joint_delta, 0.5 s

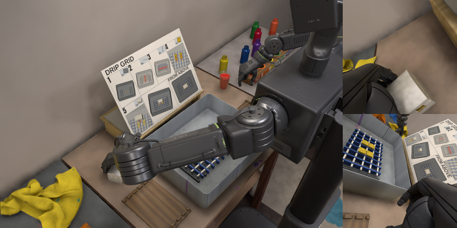R joints 47 87 -72 125 92 -37 -31, 374 -269 162, 0 0 -100, 50 87 0, 24, tips 13 14 105, 13 65 105, 5 37 62, -8 34 55, -18 33 50. L joints 74 59 -115 92 43 -46 90, 501 360 28, -15 -8 -99, -87 -46 17, 71, tips 13 2 105, 18 -81 105, 3 -81 105, -10 -82 102, -23 -82 89. Torso joints 804. Base. Camera -168 754 1060, 50 -51 -70, -71 -70 0

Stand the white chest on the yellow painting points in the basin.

R500500500500500500500501t500500500m500500499r500500500l501500499 L500500500500500500500484t500494500i500510500m500510500r500509500l500507502
